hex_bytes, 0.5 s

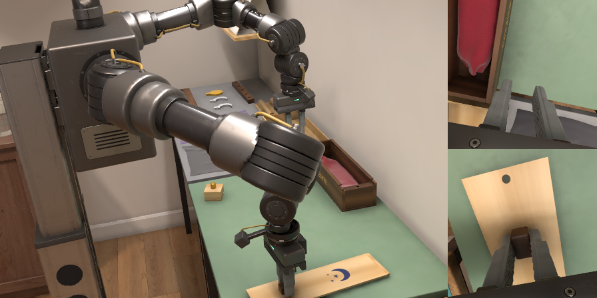R 59 726 899, 0 100 0, -31 0 95, 19. L 152 594 1429, 2 100 2, -98 2 -19, 25. Base. Camera 749, -4 40 91, 99 10 0

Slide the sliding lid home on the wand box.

5DB7F056B7F97FC53CFFF800800800800800800C58800800800
